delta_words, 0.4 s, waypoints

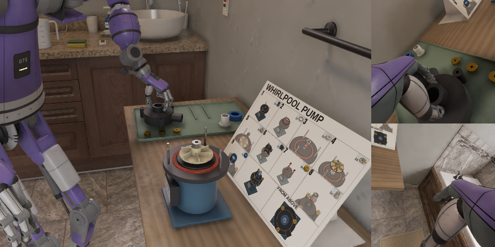R -286 374 401, 0 100 0, 89 0 -45, 96, tips 15 -12 123, 21 106 124, 4 106 125, -13 107 122. L -104 528 1183, 0 100 0, -98 0 21, 39, tips 15 -19 124, 23 -74 125, 5 -73 125, -10 -40 61. Base. Camera 596, 0 45 89, 100 -1 0

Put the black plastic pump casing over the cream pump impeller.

R right 0 L up 19 close 14t503466489i498518496m500516494r500499497 B500500500
